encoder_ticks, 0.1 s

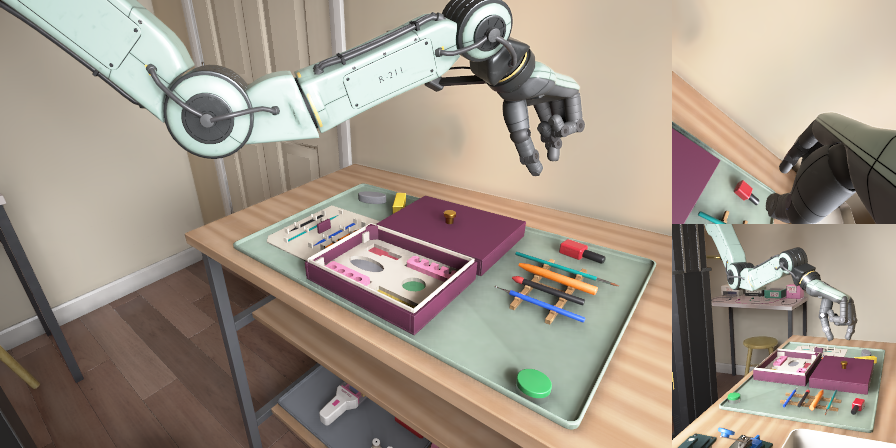R joints 21 35 73 12 -61 -34, 806 -231 200, 20 -21 -96, 98 13 18, 18, tips 19 30 149, 20 82 150, 8 52 90, -14 48 80. Torso joints 725. Camera 206 -623 422, 42 79 -45, 86 -50 -7
2289,2450,2881,2188,1355,1667,18,19,30,149,20,82,150,8,52,90,-14,48,80,725

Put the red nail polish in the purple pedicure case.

2270,2540,2749,2124,1387,1684,18,19,30,149,20,82,150,8,52,89,-14,48,80,725
